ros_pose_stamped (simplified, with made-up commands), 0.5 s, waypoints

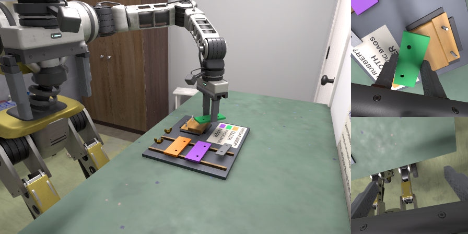R 346 -207 244, 0 0 -100, 0 -100 0, 110. L 457 237 68, 0 0 -100, -79 61 0, 39. Base. Camera 723 -470 397, -44 80 -41, 87 49 0
right_pose: {position: {x: 0.3464, y: -0.2068, z: 0.2436}, orientation: {x: -1.000, y: 0.000, z: 0.000, w: 0.000}}
right_gripper: {position: 0.1100}
left_pose: {position: {x: 0.4567, y: 0.2371, z: 0.0678}, orientation: {x: -0.440, y: 0.898, z: 0.001, w: 0.003}}
left_gripper: {position: 0.0386}
base: {forward: 0.0000, left: 0.0000, turn_left: 0.000}

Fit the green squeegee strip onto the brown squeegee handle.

left_pose: {position: {x: 0.4069, y: 0.2405, z: 0.0612}, orientation: {x: -0.722, y: 0.692, z: 0.000, w: 0.002}}
left_gripper: {position: 0.0361}
